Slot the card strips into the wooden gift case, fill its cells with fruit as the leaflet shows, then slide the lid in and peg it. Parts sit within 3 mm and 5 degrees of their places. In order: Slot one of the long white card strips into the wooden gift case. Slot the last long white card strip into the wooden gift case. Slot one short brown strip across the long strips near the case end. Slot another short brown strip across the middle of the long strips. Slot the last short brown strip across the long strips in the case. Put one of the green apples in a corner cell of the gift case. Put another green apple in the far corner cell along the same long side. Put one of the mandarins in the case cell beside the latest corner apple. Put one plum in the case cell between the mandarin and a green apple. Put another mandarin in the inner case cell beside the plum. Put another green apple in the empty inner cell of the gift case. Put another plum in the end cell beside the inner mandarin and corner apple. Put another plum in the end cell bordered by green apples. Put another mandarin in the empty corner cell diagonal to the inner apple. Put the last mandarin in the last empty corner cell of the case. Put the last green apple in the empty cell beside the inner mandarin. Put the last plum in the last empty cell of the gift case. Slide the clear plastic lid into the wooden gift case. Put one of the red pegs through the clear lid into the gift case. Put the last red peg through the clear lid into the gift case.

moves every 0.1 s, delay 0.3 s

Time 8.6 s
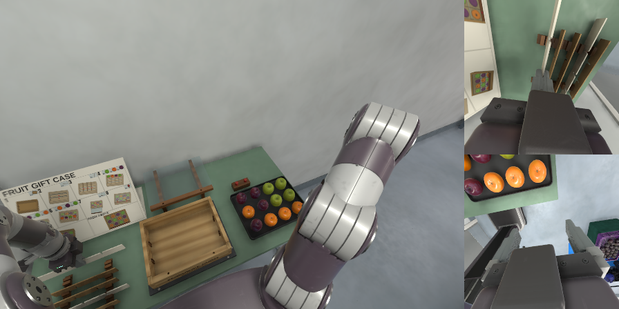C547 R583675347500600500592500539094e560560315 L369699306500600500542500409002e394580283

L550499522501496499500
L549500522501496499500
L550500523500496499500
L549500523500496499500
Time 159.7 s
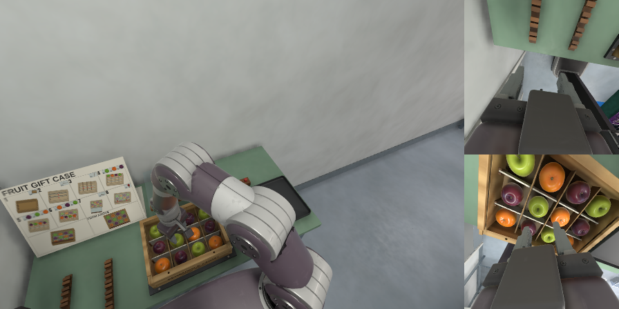C547 R447697331500600499547500588047e477579311 L376685257501600500592499540070e400562249

R499495530501482500500
R499494530501482501497
R500494531501482501500
R500494531501482500500
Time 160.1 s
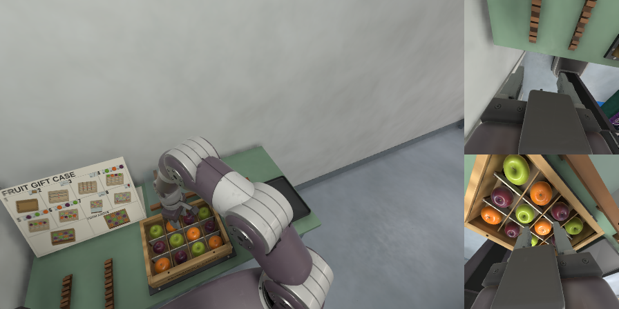C547 R446695344500600499522501598045e479581318 L376685257501600500592499540070e400562250

R499494531501481500500
R499494530501482500497
R499494530501482501500
R499495529500483501500
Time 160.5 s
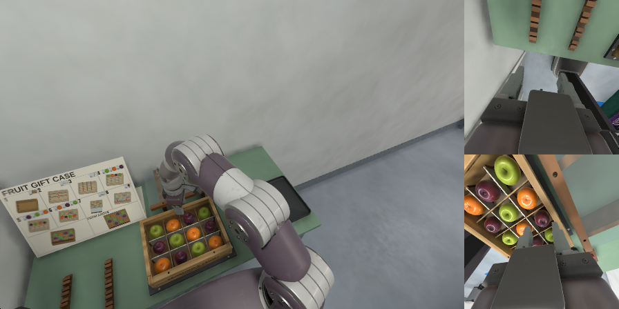C547 R446692357500600500496500600042e481584324 L376685257501600500592499540070e400562249

R500496524500486500500
R501496517501489500500
R501497509
hold
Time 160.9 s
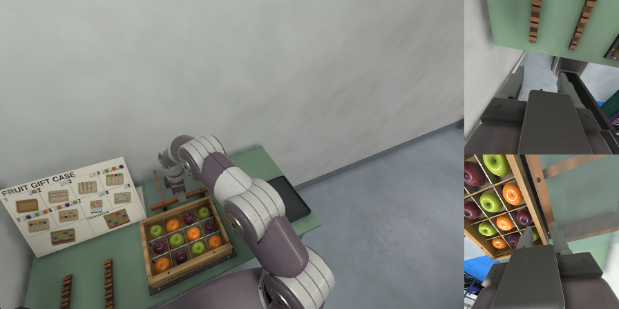C547 R445690370500600499470501595039e482589329 L376685256501600500592499540070e400562249

R501499500
hold
R501500500500500500497
R501507499500500500497
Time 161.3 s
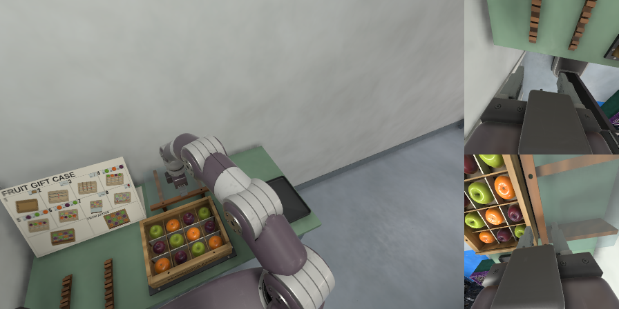C547 R445690375500600500461500592039e482592331 L376685256501600500592499540070e400562249

R501514498
R502520498
R501521499
R502520499
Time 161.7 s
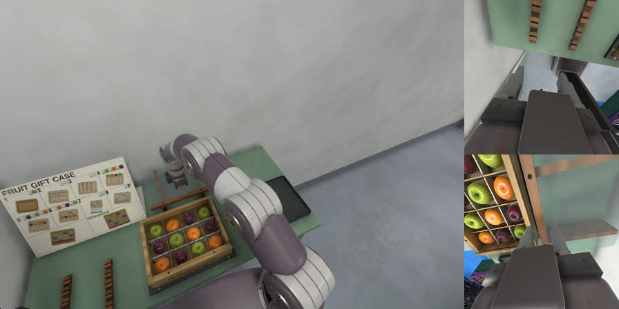C547 R445691375500600500461500592036e482593331 L376685256501600500592499540070e400562249

R501516498
R502509499
R501502499
hold
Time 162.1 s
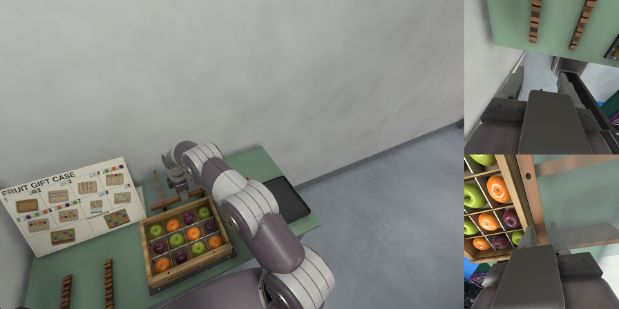C547 R445699374501600500461500592036e481599332 L376685256501600500592499540070e400562249

R501499499500500500464
hold
hold
hold
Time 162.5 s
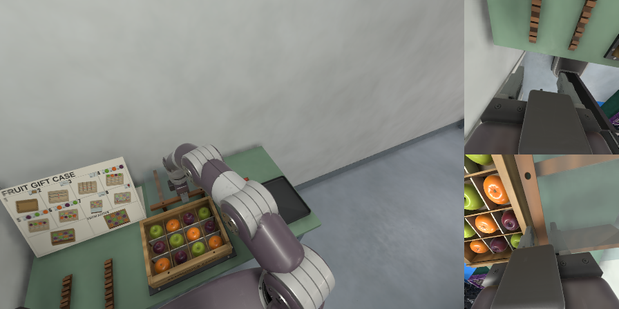C547 R445702374500600500461500592036e481600332 L376685256501600500592499540070e400562249

R502498499
R503492494
R505485487
R508486472
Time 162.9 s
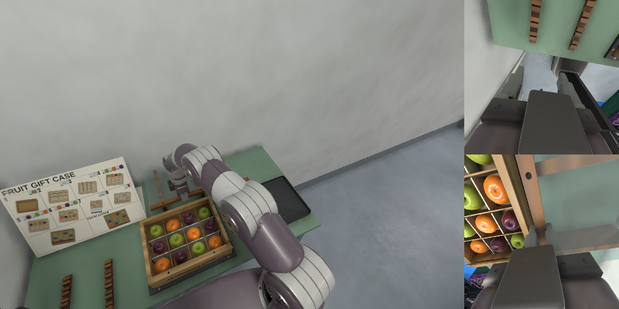C547 R445702374501600500461500592020e481600333 L376685256501600500592499540070e400562249

R512492458
R515497448
R516498447
R516499446
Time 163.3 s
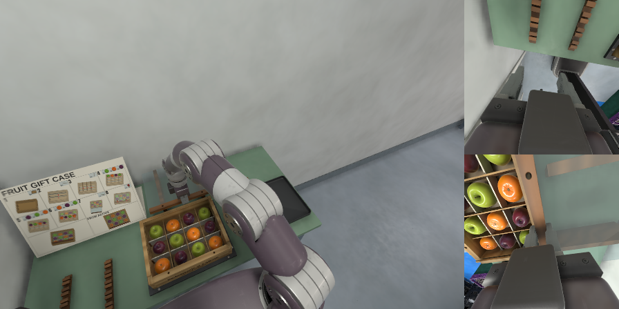C547 R447698366500600500461500592020e481593329 L376685256501600500592499540070e400562249

R516499446
R516498446
R516498446
R517500446
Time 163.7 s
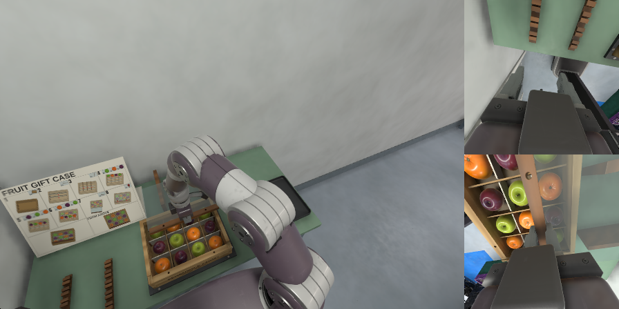C547 R453698344500600500461500592020e481582320 L376685256501600500592499540070e400562249

R517501446
R518502447
R520504448
R521505451
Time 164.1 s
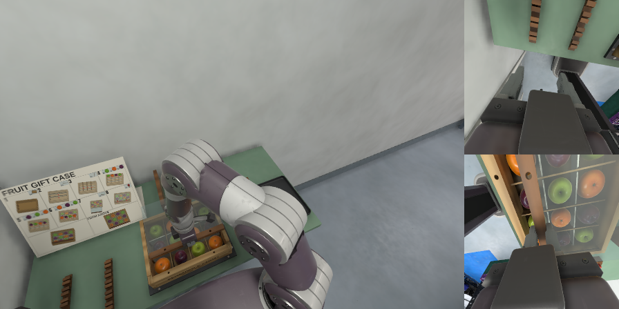C547 R459698322500600500461500592020e481576309 L376685257501600500592499540070e400562250

R519505457
R516504466
R511503477e505503481 Le499500500
R506501488e505502490
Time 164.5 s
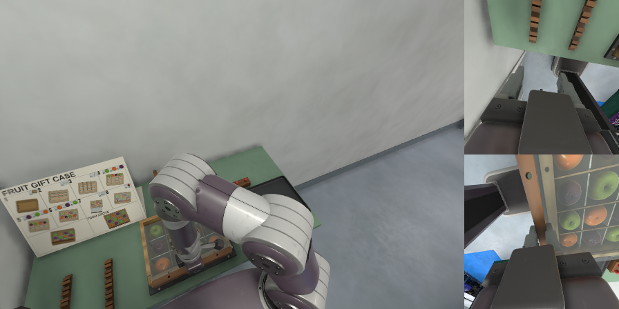C547 R467700302500600500461500592020e479574298 L376685257501600500592499540070e400562250

Re502501496
hold
hold
R501500499501500501500
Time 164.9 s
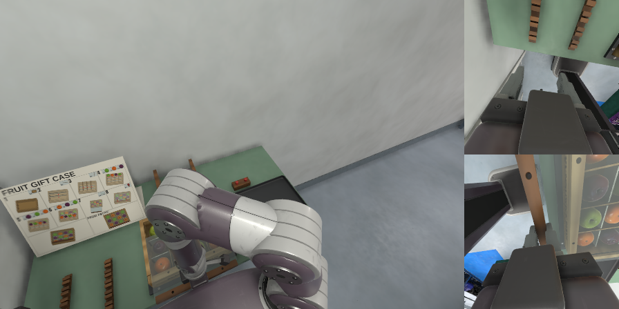C547 R470701293501600500461500592020e479574291 L376685257501600500592499540070e400562250

hold
B496500500
B485500500
B469500501
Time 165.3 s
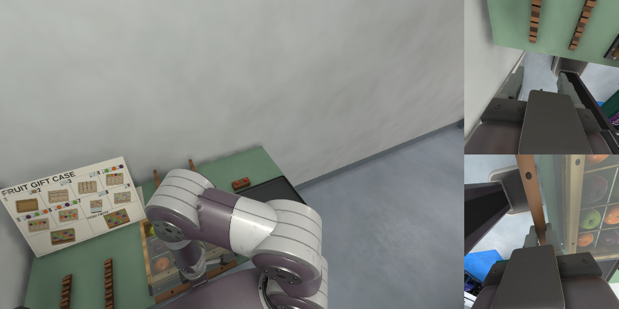C547 R470702293500600500460500592020e479574291 L376685257501600500592499540070e400562250

B455500501
B446500502
B443500502
R501499501 B447499502
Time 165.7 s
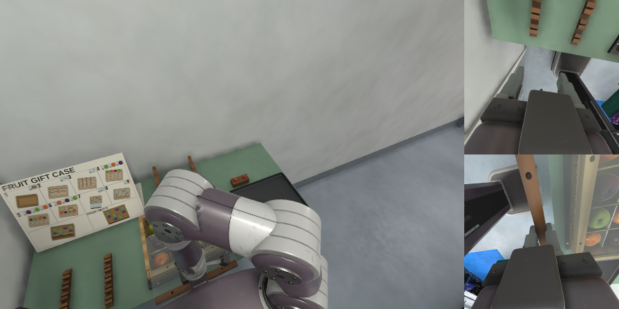C547 R471702291501600499460501592020e479574290 L376685255501600499592499540070e400562249

Re502500501 B458499501
B473500500
hold
hold
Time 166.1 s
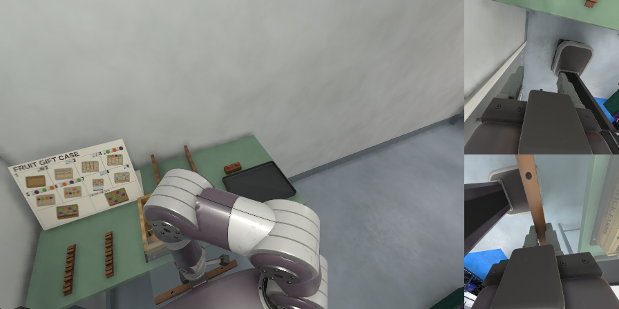C546 R470701294500600500460500592020e477574295 L375685258501600500592499540070e398562254

hold
hold
hold
hold
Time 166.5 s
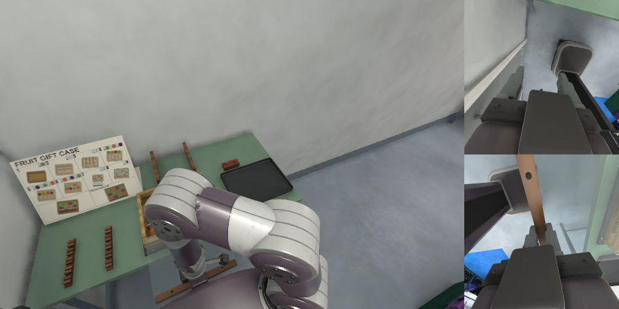C547 R470701294500600500460500592020e479574291 L375685257501600500592499540070e400562250

hold
hold
hold
hold
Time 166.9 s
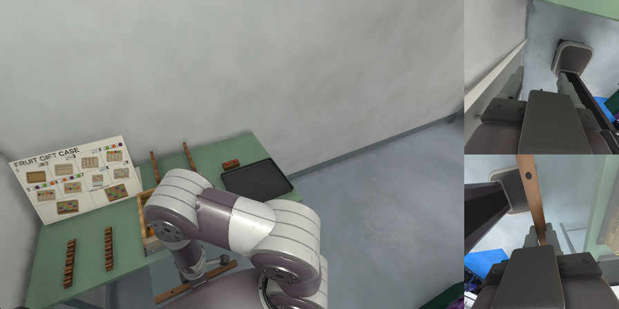C546 R470701293500600500460500592020e479574291 L375685257501600500592499540070e399562250

R501500499501500499500
R502503499502501498500
R503507500
R501508500
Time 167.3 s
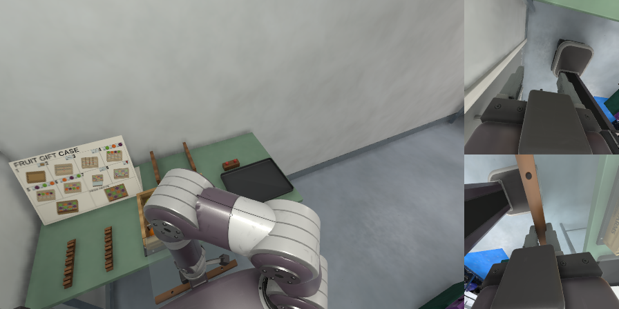C547 R470701293500600500461500592020e479574291 L376685257501600500592499540070e400562250

R500504499501500500500
R499500498
R498499498
R497499498
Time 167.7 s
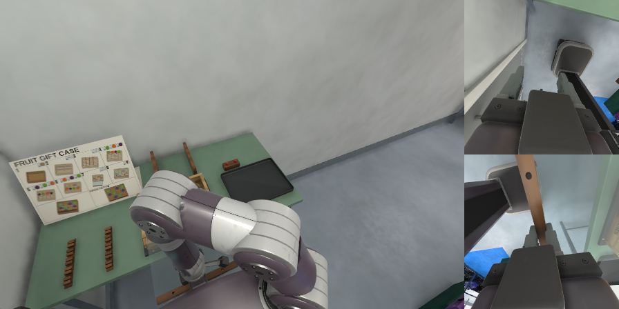C547 R470705293503600501461500592020e473577292 L376685257501600500592499540070e400562250

R499501500500500502500e495502503 Le501500500
R500503501499500504500
R500502503
R500500506
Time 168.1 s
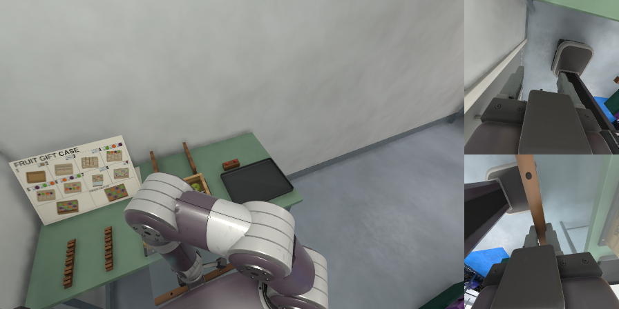C547 R469705292503600501462500592020e471577291 L376685257501600500592499540070e400562250

R499498508
R499499507
R500499504
hold
